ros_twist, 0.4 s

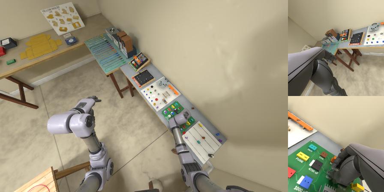R 424 -377 46, 7 -2 -100, 47 -88 5, 9, tips 14 35 124, 21 58 126, 5 59 125, -12 43 56, -28 40 51. L 427 265 374, 7 6 -100, -99 15 -5, 96, tips 15 12 123, 26 -105 124, 5 -106 125, -16 -106 122, -40 -102 103. Base. Head -6 64. Camera 221 -6 930, 43 -4 -90, -10 -100 0

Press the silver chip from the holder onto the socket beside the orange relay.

right_twist: {linear: {x: 0.000, y: 0.000, z: 0.000}, angular: {x: 0.00, y: 0.00, z: 0.00}}
right_gripper: {position: 0.011}
right_thumb: {thumb_x: 0.001, thumb_y: -0.009, thumb_z: -0.001}
right_index: {index_x: 0.000, index_y: 0.009, index_z: -0.001}
right_middle: {middle_x: 0.000, middle_y: 0.009, middle_z: -0.001}
right_ring: {ring_x: 0.000, ring_y: 0.000, ring_z: 0.000}
right_little: {little_x: 0.000, little_y: 0.000, little_z: 0.000}
left_twist: {linear: {x: 0.000, y: 0.000, z: 0.000}, angular: {x: 0.00, y: 0.00, z: 0.00}}
left_gripper: {position: 0.096}
left_thumb: {thumb_x: 0.000, thumb_y: 0.000, thumb_z: 0.000}
left_index: {index_x: 0.000, index_y: 0.000, index_z: 0.000}
left_middle: {middle_x: 0.000, middle_y: 0.000, middle_z: 0.000}
left_ring: {ring_x: 0.000, ring_y: 0.000, ring_z: 0.000}
left_little: {little_x: 0.000, little_y: 0.000, little_z: 0.000}
cmd_vel: {linear: {x: 0.000, y: 0.000}, angular: {z: 0.000}}
head: {pan: 0.00, tilt: 0.00}
